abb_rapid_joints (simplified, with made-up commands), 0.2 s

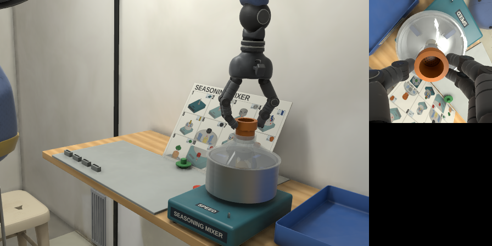R joints 118 59 -123 113 -76 8 20, 678 -428 272, 1 -1 -100, -53 85 -1, 51, tips 0 -37 176, 15 36 178, -15 37 178. Torso joints 846. Base. Camera -327 -744 523, 87 43 -25, 46 -89 5
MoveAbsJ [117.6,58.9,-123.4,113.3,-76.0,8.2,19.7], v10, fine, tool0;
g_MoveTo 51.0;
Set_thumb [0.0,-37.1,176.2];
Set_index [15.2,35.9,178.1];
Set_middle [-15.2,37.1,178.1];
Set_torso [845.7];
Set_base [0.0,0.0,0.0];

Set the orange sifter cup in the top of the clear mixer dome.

MoveAbsJ [117.9,58.7,-124.8,113.3,-75.0,8.1,19.8], v30, fine, tool0;
g_MoveTo 36.3;
Set_thumb [0.0,-25.3,173.6];
Set_index [15.2,27.1,176.7];
Set_middle [-15.2,27.3,176.5];
